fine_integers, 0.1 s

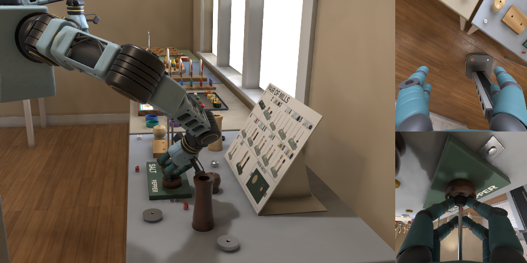R 364 -275 62, -4 67 -74, -100 -5 0, 16, tips 18 -17 131, 19 15 131, -19 8 128, -19 -7 128. L 355 299 341, 0 0 -100, 0 -100 0, 112, tips 19 66 131, 19 -66 131, -19 -66 131, -19 66 131. Base. Camera -269 -1203 542, 59 75 -31, 79 -62 1
36421,-27513,6156,-18432,17482,7166,1583,1828,-1653,13137,1857,1550,13086,-1857,764,12787,-1857,-716,12792,35496,29903,34129,-31406,-2,28,11170,1857,6609,13105,1857,-6605,13106,-1857,-6606,13105,-1857,6613,13102,0,0,0

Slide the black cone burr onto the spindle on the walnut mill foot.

36449,-27530,6184,-18435,17494,7146,112,1829,-960,12869,1857,374,12641,-1857,675,12760,-1857,-629,12765,35497,29895,34134,-31404,-2,35,11170,1857,6609,13105,1857,-6605,13105,-1857,-6605,13105,-1857,6613,13102,20,-18,-2
